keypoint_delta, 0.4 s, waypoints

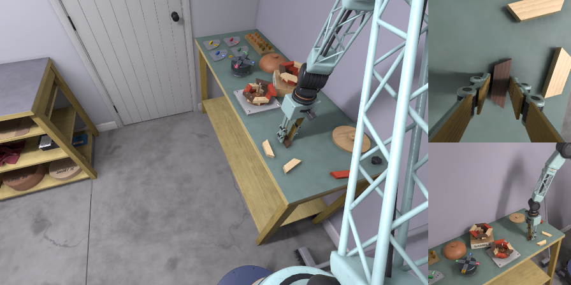R 355 764 641, 0 100 0, -96 0 -26, 40. Base. Camera 795, 0 78 62, 100 0 0

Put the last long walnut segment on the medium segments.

R500501500481499495519499505 B500500500
